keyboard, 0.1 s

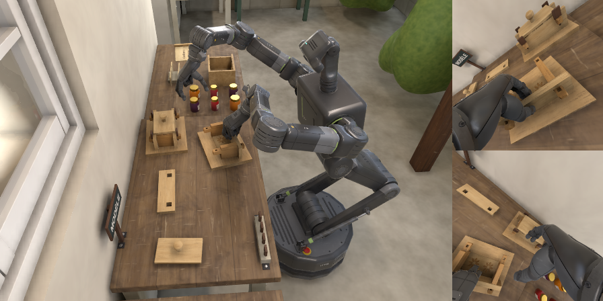R -136 783 1167, 29 95 -4, -94 28 -17, 82, tips 15 -2 124, 24 95 125, 6 95 125, -10 40 66, -22 39 59. L 17 970 1116, 1 100 0, 96 -1 29, 10, tips 15 -32 125, 24 -57 125, 6 -57 125, -10 -43 56, -22 -42 51. Base. Camera 1035, -1 69 72, 100 1 0

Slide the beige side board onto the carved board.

L> r2 z2 thumb 0 1 0 index 0 -1 0 middle 0 -1 0
